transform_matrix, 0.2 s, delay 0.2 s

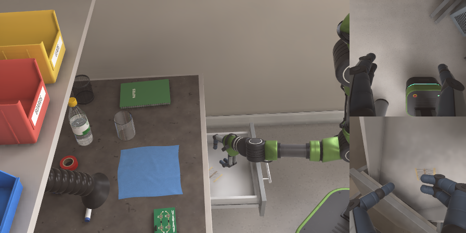R 247 -603 580, 14 -50 -86, 19 86 -47, 48, tips 0 -34 130, 12 32 131, -12 31 131. L 710 222 641, 9 -1 -100, -9 -100 0, 126, tips 0 75 145, 12 -74 147, -12 -74 147. Camera 1087 132 1976, -45 -53 -72, -71 70 -7
right matrix: -0.972 0.189 0.138 0.247 0.096 0.862 -0.498 -0.603 -0.213 -0.471 -0.856 0.580; gripper: 0.048; thumb: 0.000 -0.034 0.130; index: 0.012 0.032 0.131; middle: -0.012 0.031 0.131
left matrix: 0.992 -0.088 0.093 0.710 -0.087 -0.996 -0.008 0.222 0.093 0.000 -0.996 0.641; gripper: 0.126; thumb: 0.000 0.075 0.145; index: 0.012 -0.074 0.147; middle: -0.012 -0.074 0.147

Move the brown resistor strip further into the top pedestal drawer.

right matrix: -0.979 -0.086 0.185 0.262 -0.175 0.821 -0.543 -0.617 -0.105 -0.564 -0.819 0.565; gripper: 0.049; index: 0.012 0.033 0.131; middle: -0.012 0.032 0.132
left matrix: 0.992 -0.088 0.093 0.710 -0.087 -0.996 -0.008 0.222 0.093 -0.001 -0.996 0.641
